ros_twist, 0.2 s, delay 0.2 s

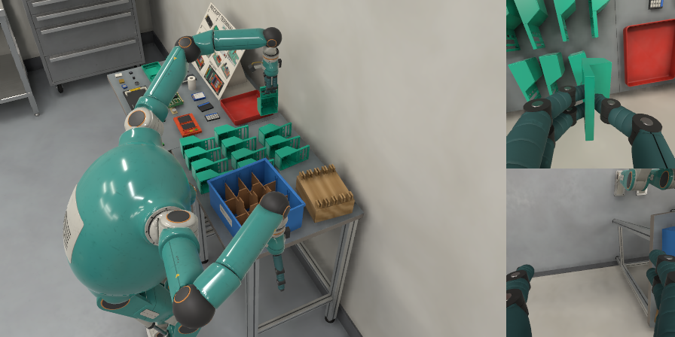R 299 -381 1042, -1 0 -100, 0 100 0, 126, tips 0 -75 146, 12 74 147, -12 74 147. L 583 378 1041, 1 9 -100, 9 99 9, 0, tips 0 8 145, 12 -6 146, -12 -5 146. Base. Camera -26 -1134 2201, 24 67 -70, 94 -34 0

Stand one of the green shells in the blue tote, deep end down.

right_twist: {linear: {x: 0.000, y: 0.000, z: 0.000}, angular: {x: 0.00, y: 0.00, z: 0.00}}
right_gripper: {position: 0.126}
right_thumb: {thumb_x: 0.000, thumb_y: 0.000, thumb_z: 0.000}
right_index: {index_x: 0.000, index_y: 0.000, index_z: 0.000}
right_middle: {middle_x: 0.000, middle_y: 0.000, middle_z: 0.000}
left_twist: {linear: {x: -0.161, y: -0.219, z: 0.004}, angular: {x: -0.08, y: -0.09, z: -0.79}}
left_gripper: {position: 0.000}
left_thumb: {thumb_x: 0.000, thumb_y: 0.000, thumb_z: 0.000}
left_index: {index_x: 0.000, index_y: 0.000, index_z: 0.000}
left_middle: {middle_x: 0.000, middle_y: 0.000, middle_z: 0.000}
cmd_vel: {linear: {x: 0.000, y: 0.000}, angular: {z: 0.00}}
